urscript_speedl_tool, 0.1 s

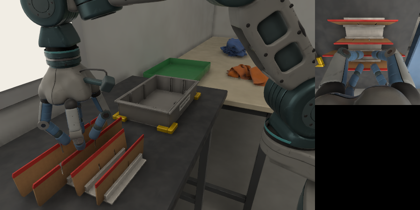R -173 263 385, 0 100 0, -94 0 -33, 37, tips 0 -28 158, 28 0 157, 0 28 157, -28 0 158. Camera 357, 0 44 90, 100 1 0

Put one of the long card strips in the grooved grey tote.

speedl(in_tool([-0.025, -0.026, 0.042, 0.00, 0.00, 0.00]), a=5)
rq_move(196)
set_thumb([0.000, 0.000, 0.000])
set_index([0.000, 0.000, 0.000])
set_middle([0.000, 0.000, 0.000])
set_ring([0.000, 0.000, 0.000])
